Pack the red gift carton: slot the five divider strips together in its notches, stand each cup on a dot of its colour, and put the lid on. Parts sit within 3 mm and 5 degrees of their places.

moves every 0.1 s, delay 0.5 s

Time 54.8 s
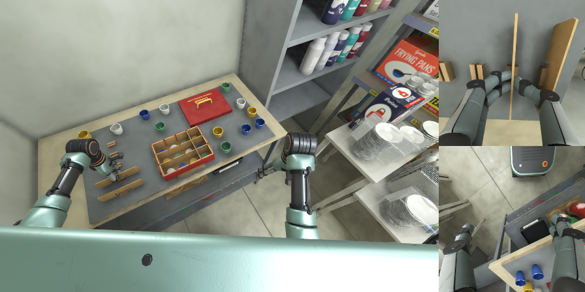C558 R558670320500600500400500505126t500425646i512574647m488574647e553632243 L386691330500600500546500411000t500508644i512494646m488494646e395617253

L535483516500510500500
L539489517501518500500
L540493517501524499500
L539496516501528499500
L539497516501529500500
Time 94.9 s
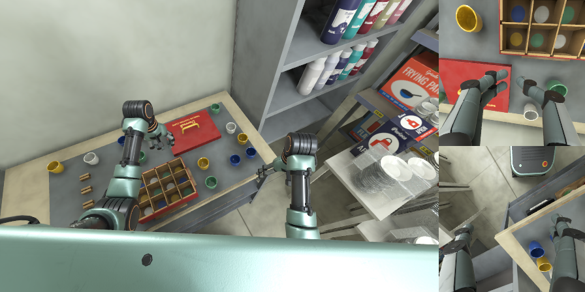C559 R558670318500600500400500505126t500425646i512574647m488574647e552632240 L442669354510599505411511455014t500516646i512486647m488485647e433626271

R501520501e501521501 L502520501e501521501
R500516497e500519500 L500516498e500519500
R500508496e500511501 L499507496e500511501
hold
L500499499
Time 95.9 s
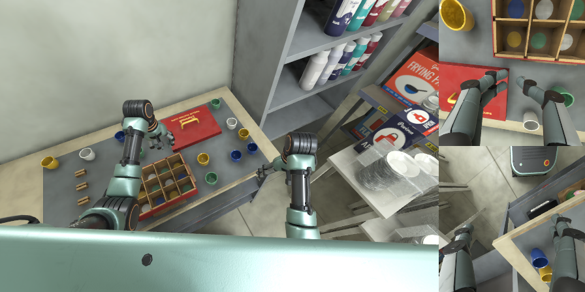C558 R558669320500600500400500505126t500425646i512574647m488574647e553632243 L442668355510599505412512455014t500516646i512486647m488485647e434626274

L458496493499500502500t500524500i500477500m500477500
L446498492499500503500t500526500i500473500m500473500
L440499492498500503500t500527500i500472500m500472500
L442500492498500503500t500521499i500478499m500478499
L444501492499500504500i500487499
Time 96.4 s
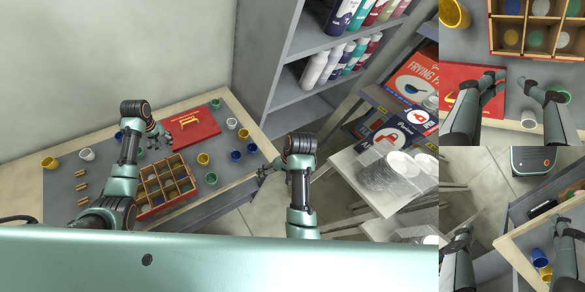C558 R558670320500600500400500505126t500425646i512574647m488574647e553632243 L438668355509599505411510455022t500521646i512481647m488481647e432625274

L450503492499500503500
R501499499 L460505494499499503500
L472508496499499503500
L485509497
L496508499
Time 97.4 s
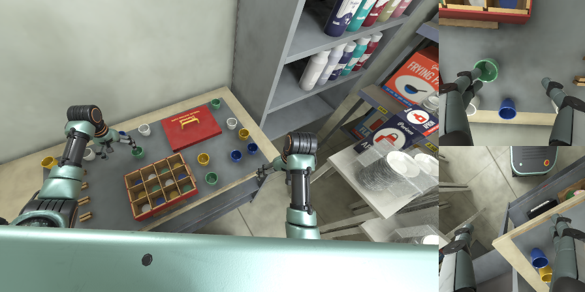C558 R559669320500600500400500505126t500425646i512574647m488574647e553632243 L393672349500600500411500454102t500560645i512441647m488441646e401616270

Lt500479502
Lt500480502
Lt500477499
Lt500474494
Lt500474492
Lt500476490
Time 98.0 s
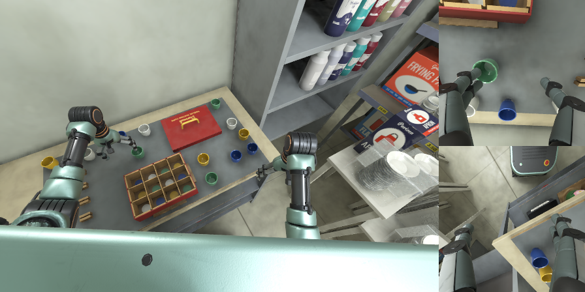C558 R558669320500600500400500505126t500425646i512574647m488574647e553632243 L393673349500600500411500454100t500558645i512441647m488441646e401616270

Lt500478487
Lt500479485
Lt500483487
Lt500486491
Lt500489493
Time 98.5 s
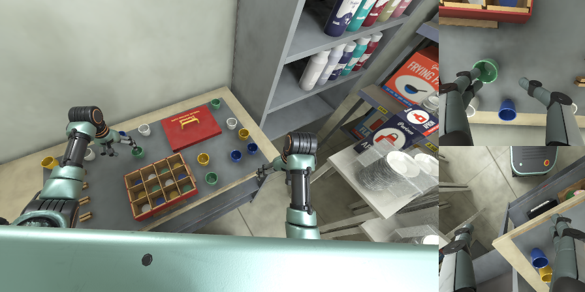C558 R558669320500600500400500505126t500425646i512574647m488574647e553632243 L393673349500600500411500454059t500517641i512440647m488441646e401616270

L500500499t500489493
L499506499t500489491
L498513499t500490487
L499518499t500492488
L500519499t500495493
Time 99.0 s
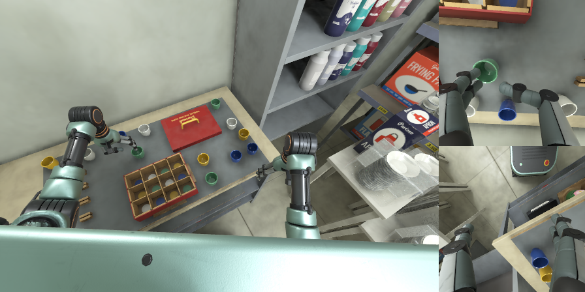C558 R558669320500600500400500505126t500425646i512574647m488574647e553632243 L393673349500600500411500454033t500490624i512440647m488441646e401616270

L501515499t500498496
L501510499500501500500t500501497
L501505499
Lt500501498
Lt500501497
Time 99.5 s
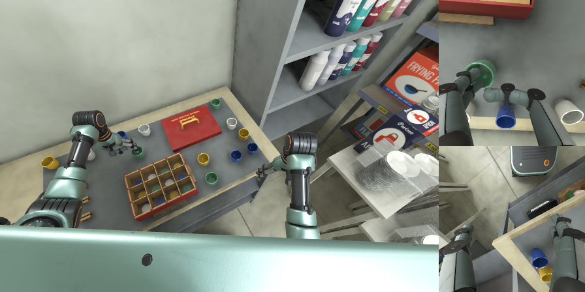C558 R558669320500600500400500505126t500425646i512574647m488574647e553632243 L392678349500600500411500454017t500474608i512440647m488441646e403617270

Lt500500496
Li500496500m500510500
Lt500500499
Li500496500m500508500
Lt500500501i500496500
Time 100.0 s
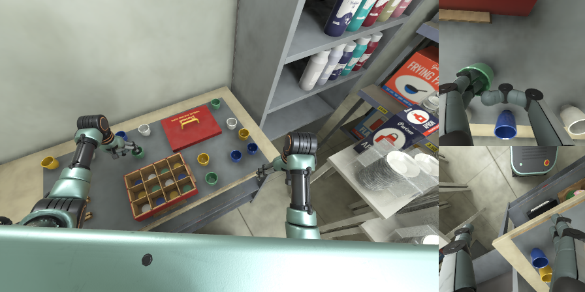C558 R558669320500600500400500505126t500425646i512574647m488574647e553632243 L392684349500600500411500455016t500474602i512440647m488441646e404617271

Lt500500501i500496500
Lt500499502i500496500
Lt500500501i500496500
Lt500501498i500495499
Li500494499m500503501
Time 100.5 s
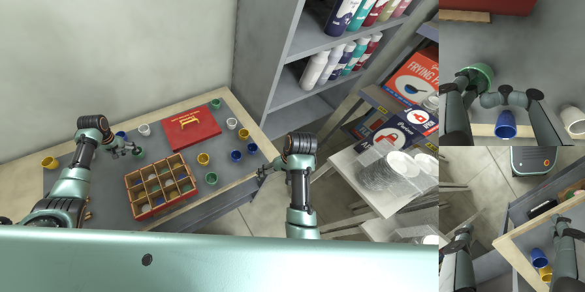C558 R558669320500600500400500505126t500425646i512574647m488574647e553632243 L392684349500600500411500455014t500474599i512436647m488450646e404617271

Li500493498m500504501
Li500492497m500506501
Lm500508501
hold
L501497499
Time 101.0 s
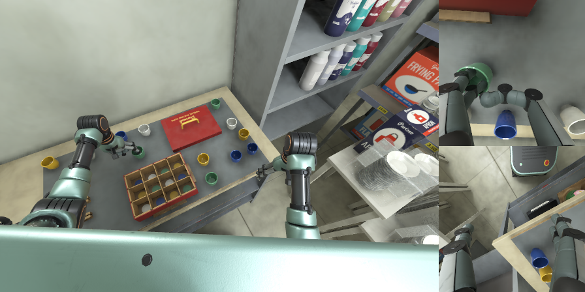C558 R558669320500600500400500505126t500425646i512574647m488574647e553632243 L392684349500600500411500455016t500474600i512432647m488449646e404617271

L501490499
L501480499
L502469498
L506461494
L519461486
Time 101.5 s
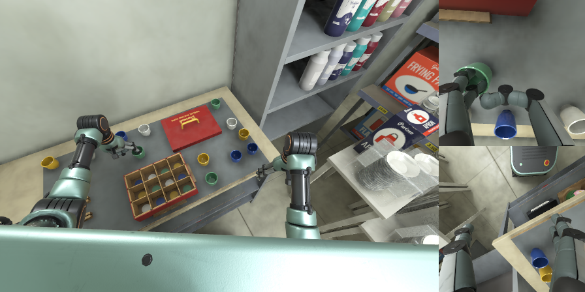C558 R558669320500600500400500505126t500425646i512574647m488574647e553632243 L392684349500600500411500455017t500475598i512431647m488450647e404617271

L533469477
L542481471
L547491468
L546498469
L543502471
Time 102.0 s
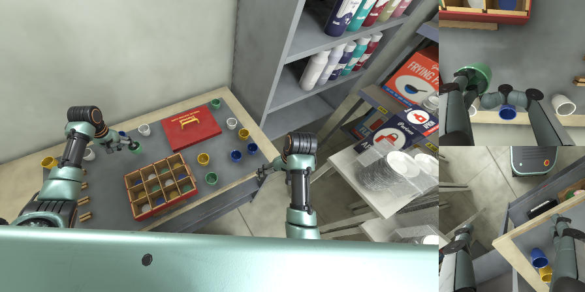C558 R558669320500600500400500505126t500425646i512574647m488574647e553632243 L394670348500600500411500455018t500475598i512431647m488449647e401616269

L535506476
L524509483
L513510491
L504509497
L500505499
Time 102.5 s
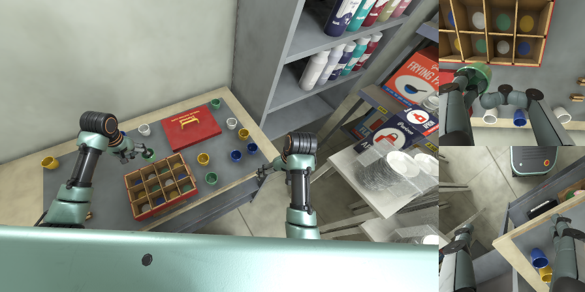C558 R558669320500600500400500505126t500425646i512574647m488574647e553632243 L416663333500600500411500455017t500475598i512431647m488449647e405622257

hold
hold
hold
L501499499
L501500500501499501500
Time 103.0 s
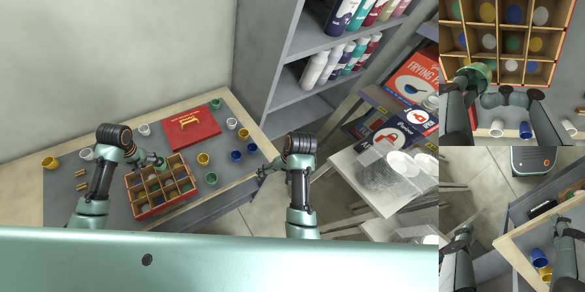C558 R558669320500600500400500505126t500425646i512574647m488574647e553632244 L425668327500600500411500454017t500475598i512431647m488449647e415627250

L501505500501499502500
L501511499501500502500
L501518499501500502500
L500522499
L500521499
L501517499
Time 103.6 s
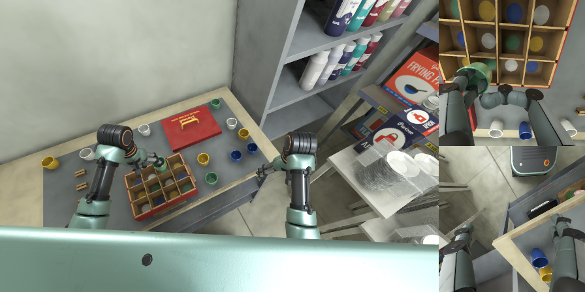C558 R558669320500600500400500505126t500425646i512574647m488574647e553632243 L425669327499600500411499454017t500475598i512431647m488449647e415628250

L501512499
L500507499
hold
hold
hold
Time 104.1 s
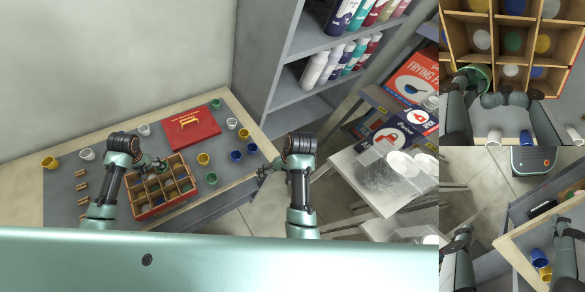C558 R558669320500600500400500505126t500425646i512574647m488574647e553632243 L425679327497600501411498454017t500475598i512431647m488449647e420629248

Lt500500499i500502499m500490499
Lm500487498
Lm500485497
Lt500500501m500494500
Lm500501501
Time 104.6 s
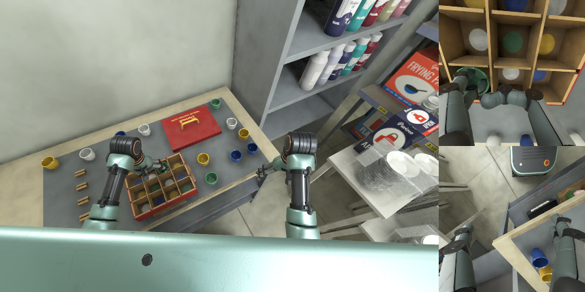C558 R558669320500600500400500505126t500425646i512574647m488574647e553632243 L425682327497600501411498454017t500475598i512431647m488449647e421630247

Lt500499502m500505501
hold
Lt500499502
hold
Lt500500499
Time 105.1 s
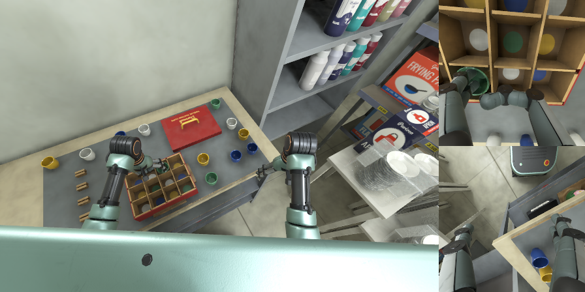C558 R558669320500600500400500505126t500425646i512574647m488574647e553632244 L425682327497600501411498454023t500475598i512433646m488436646e421630247

Lt500501498
hold
L500498499
L500489499
L500479500t500500501
L499473504t500499501
L497473511500499500500t500499501
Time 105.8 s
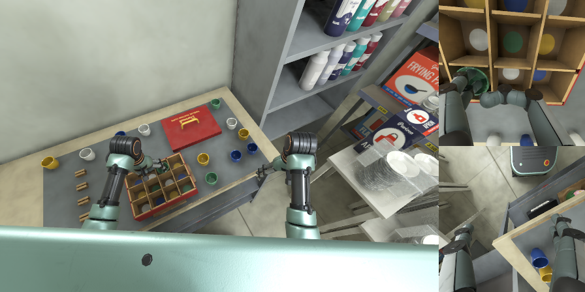C558 R558669320500600500400500505126t500425646i512574647m488574647e553632244 L425682327497600501411498454020t500474599i512433646m488440646e421630247

L494479519500493499500t500499502
L491486525500486499500t500500501
L490491529500479500500t500501498
L491494529500474500500
L491495529500472499500
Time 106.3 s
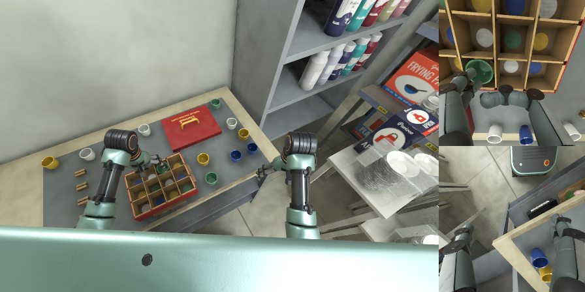C558 R558669320500600500400500505126t500425646i512574647m488574647e553632244 L425675328497600502411498454020t500474599i512433646m488440646e419629249

L491497529500472499500
L490498530501471500500
L491499529501472500500
L491499529501472499500t500500501
L491500529501472499500
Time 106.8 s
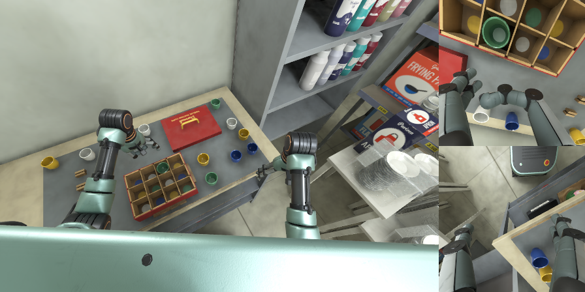C558 R558669320500600500400500505126t500425646i512574647m488574647e553632243 L420668343498600500432499426020t500474598i512433646m488440646e417626264

L490500530501472500500t500499502
L490502529501473500500
L491505527501476500500t500499502
L493508523501482500500t500500501
L496508514501490500500t500501498
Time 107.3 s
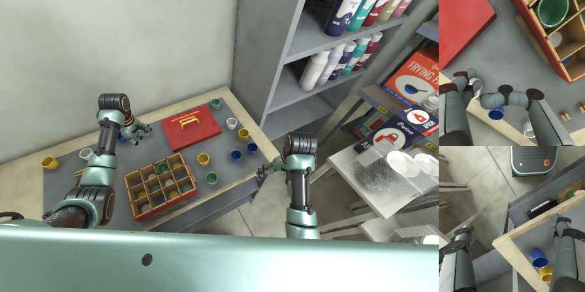C558 R558669320500600500400500505126t500425646i512574647m488574647e553632243 L415668359499600499479499402020t500474599i512433646m488440646e419620279

L498508504
hold
hold
hold
L501499499500500500500
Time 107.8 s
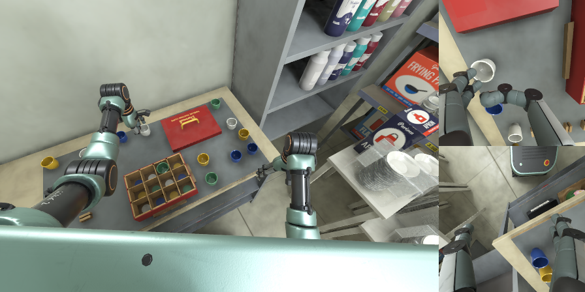C558 R558669320500600500400500505126t500425646i512574647m488574647e553632243 L410671373500600500519500402020t500474601i512433646m488440646e421610294

Lt500500501
L501499499t500499501
L501500499t500499501
L500506498t500499501
L499512498t500499502
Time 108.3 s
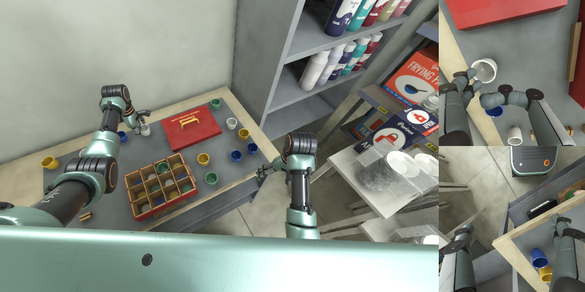C558 R558669320500600500400500505126t500425646i512574647m488574647e553632243 L410673375500600500522500402021t500475598i512433646m488440646e421609296

L500517498t500500501
L500519499t500501498
L500516499
L500510498
L501504498
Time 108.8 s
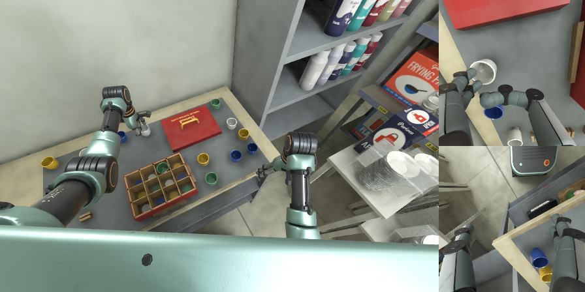C558 R558669320500600500400500505126t500425646i512574647m488574647e553632243 L410675375500600500522500402020t500474600i512433646m488440646e421609296

hold
hold
Lt500500501
Lm500509500
Lt500499501i500498500m500510500
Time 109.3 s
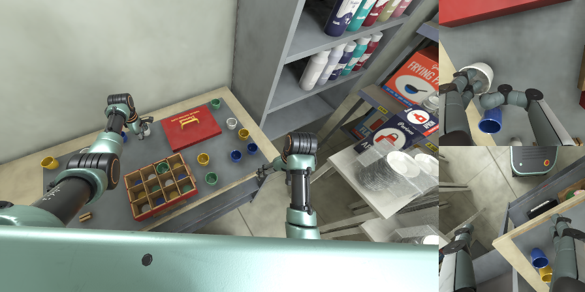C558 R558669320500600500400500505126t500425646i512574647m488574647e553632243 L409683374500600500522500402020t500474598i512433646m488440646e423607297

Lt500499501
Lt500499502m500504500
Lt500500501
Lt500501499i500498501m500503501
Lt500501498i500500502m500505501
Lt500501498m500506501
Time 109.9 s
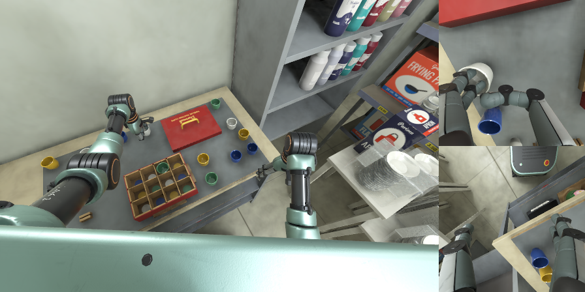C558 R558669320500600500400500505126t500425646i512574647m488574647e553632243 L410684374500600500522500402017t500474599i512433646m488447646e423607297

Li500498500m500506500
Li500497498
Li500495496
hold
hold
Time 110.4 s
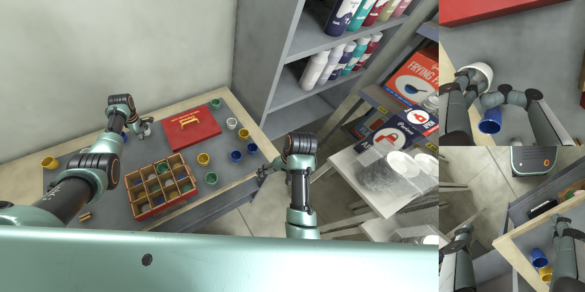C558 R558669320500600500400500505126t500425646i512574647m488574647e553632243 L410683375500600500522500402016t500474599i512432648m488450647e423607297

L500490499
L501480498
L503470494
L507465487
L514470475
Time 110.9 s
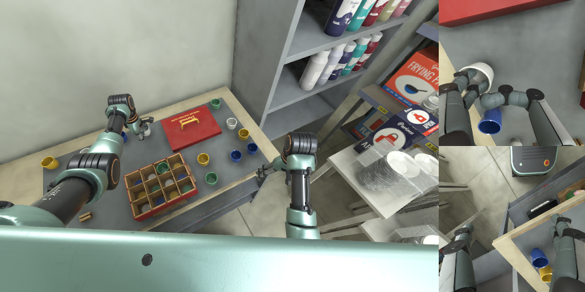C558 R558669320500600500400500505126t500425646i512574647m488574647e553632243 L410684374500600500522500402015t500474598i512433646m488452647e423607297

L522479462
L526488455
L528493452
L528497452
L528499453
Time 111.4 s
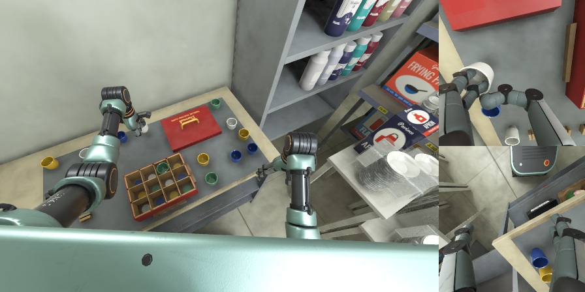C558 R558669320500600500400500505126t500425646i512574647m488574647e553632243 L412671371500600501522501402015t500475598i512433646m488452647e421611292

L528500452
L528500452
L527499452
L528499452
L527500453
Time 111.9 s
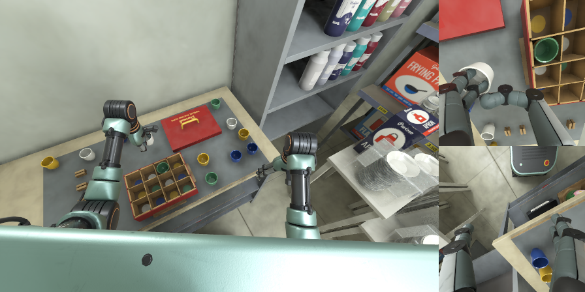C558 R558669320500600500400500505126t500425646i512574647m488574647e553632243 L424666350500600501522501402015t500475598i512433646m488452647e422624271

L526500455
L522499462
L517499470
L509503483
L503507493
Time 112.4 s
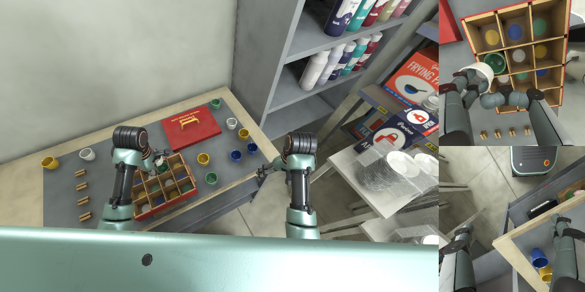C558 R558669320500600500400500505126t500425646i512574647m488574647e553632243 L440666322500600501522501402015t500475598i512433646m488452647e432632248

L500506499
hold
hold
hold
L501499499500500501500
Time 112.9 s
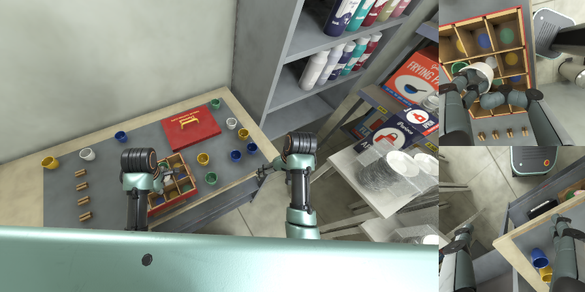C558 R558669320500600500400500505126t500425646i512574647m488574647e552632244 L448667306500600500522500402015t500475598i512433646m488452647e448631230

L501500499500500502500
L501505500501500502500
L501512500501500502500
L501518500501500502500
L500522499
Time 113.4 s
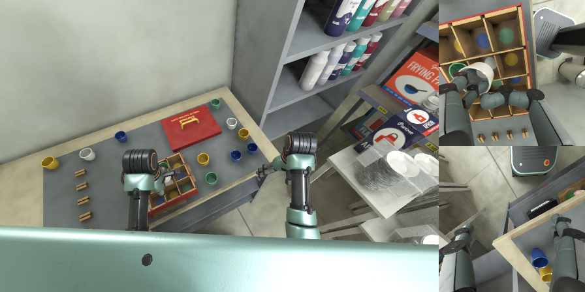C558 R558669320500600500400500505126t500425646i512574647m488574647e553632244 L448668306500600500522500402015t500474598i512433646m488452647e449631230

L500522499
L500519499
L500513499
L500508499
hold
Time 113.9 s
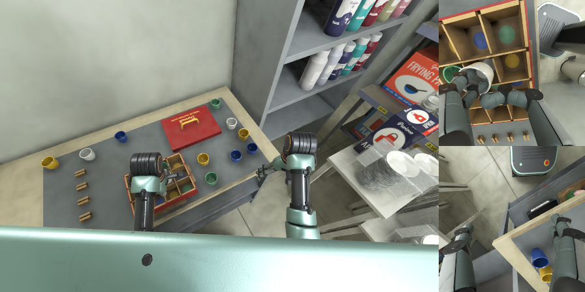C558 R558669320500600500400500505126t500425646i512574647m488574647e553632244 L449675307496600501522502402015t500475598i512433646m488452647e453630228

hold
hold
hold
hold
hold
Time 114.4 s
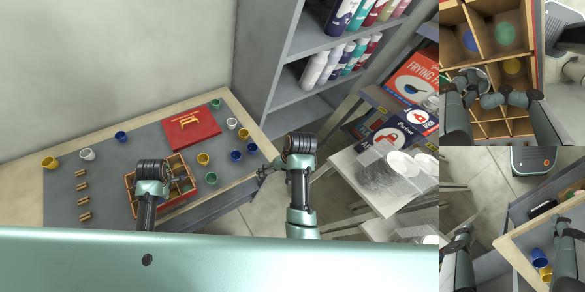C558 R558669320500600500400500505126t500425646i512574647m488574647e553632244 L449683307496600501522502402015t500475598i512433646m488452647e451630227

L499500499
hold
hold
hold
Li500509501m500489500
Lm500486498
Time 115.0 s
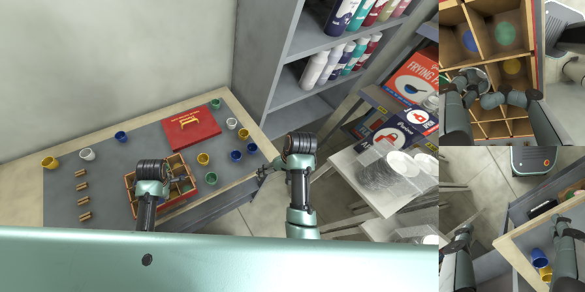C558 R558669320500600500400500505126t500425646i512574647m488574647e553632244 L449683307496600501522502402016t500475598i512433646m488452647e451630227

Lt500500501m500484498
Lm500493499
Lt500499501m500500501
Lt500499501m500504501
Lt500499502
Lt500500501
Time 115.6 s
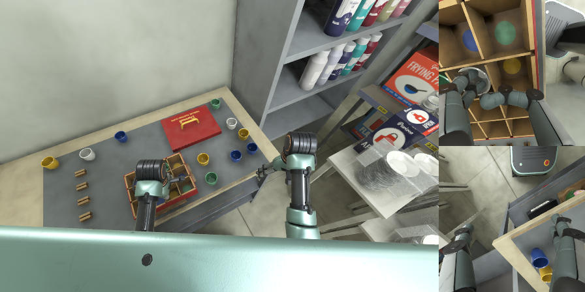C558 R558669320500600500400500505126t500425646i512574647m488574647e553632244 L449683307496600501522502402016t500475598i512438646m488444647e451630227

Lt500501498
hold
hold
L500488499
L498477501
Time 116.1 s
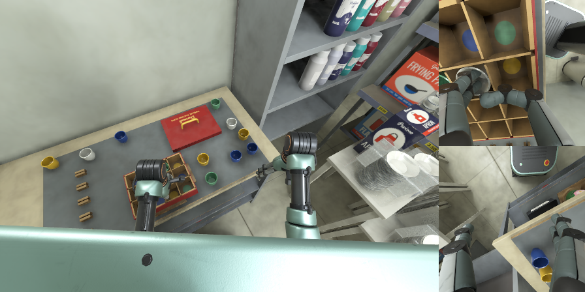C558 R558669320500600500400500505126t500425646i512574647m488574647e553632244 L449683307496600501522502402016t500474601i512441647m488440646e451630227

L491470508
L482469516t500500501
L470475527500499499500
L461485535499497499500t500499501
L456492539499496499500t500499502
L457496539500495499500
L458498539501494499500
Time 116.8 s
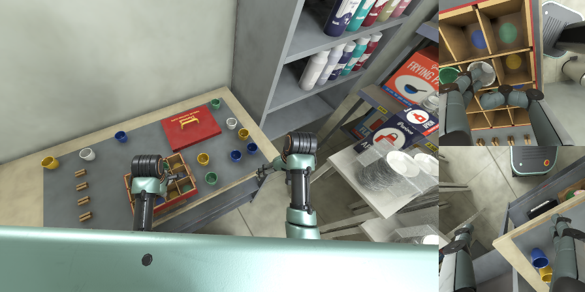C558 R558669320500600500400500505126t500425646i512574647m488574647e553632244 L448677307496600501522502402017t500475598i512441647m488440646e449631229

L459498539501494499500t500501498
L459498538500495499500
L458499539500495500500
L459500539501494500500
L458500539501494500500
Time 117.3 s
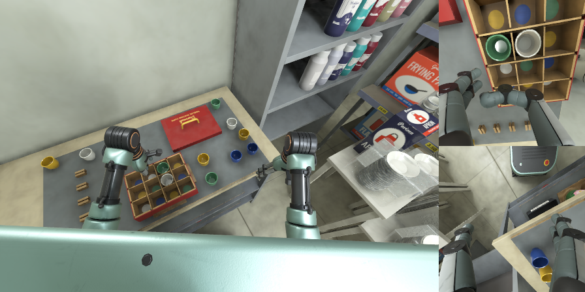C558 R559669320500600500400500505126t500425646i512574647m488574647e553632243 L430668324497600500526501403016t500474600i512441647m488440646e420629250

L459500537501494499500
L464503533501495499500
L471506527501496500500t500499501
L480508519501497501500
L490509509t500499502
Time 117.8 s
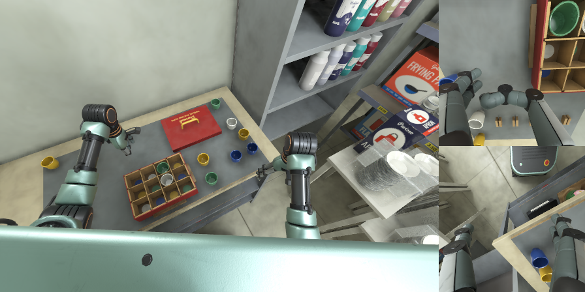C558 R558669320500600500400500505126t500425646i512574647m488574647e553632243 L405668348499600499537500407017t500475599i512441647m488440646e407619270

L497508502t500499502
L501504499t500500501
Lt500501498
hold
Lt500501498
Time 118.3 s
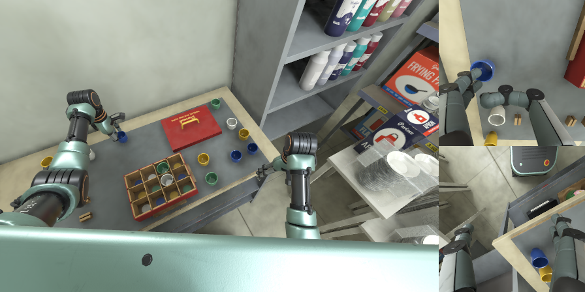C558 R558669320500600500400500505126t500425646i512574647m488574647e553632243 L387671365501600500545499411016t500474599i512441647m488440646e406608287

hold
hold
hold
L502498498t500500501
hold
Lt500499501
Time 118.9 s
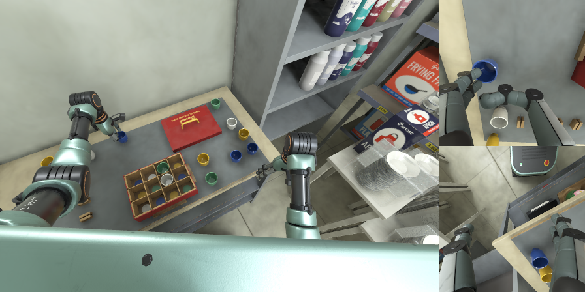C558 R558669320500600500400500505126t500425646i512574647m488574647e553632243 L386673366500600500546500411017t500475598i512441647m488440646e407608289

Lt500499501
Lt500499502
L501502499500499500500t500500501
L500509498t500501498
L500515498
L500519498
L501518498
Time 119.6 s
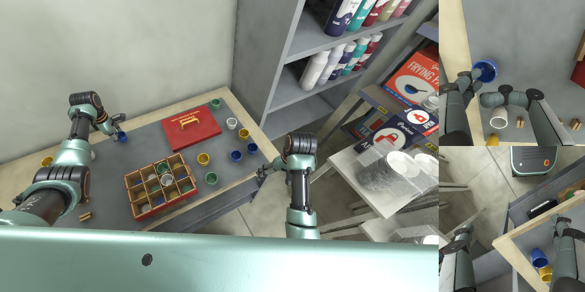C558 R558669320500600500400500505126t500425646i512574647m488574647e553632243 L387673366500600500546500411016t500474600i512441647m488440646e407608289

L501513499500500500500
L501507499
Lt500500501
Lt500499501
Lt500499501
